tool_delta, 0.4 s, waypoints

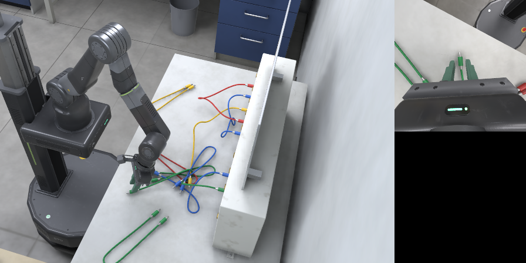R -153 1343 866, -31 95 -9, -26 0 96, 26. Base. Camera 2190, 5 76 65, 100 -6 0

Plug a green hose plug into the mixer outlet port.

R491500526500506500500 B500500500
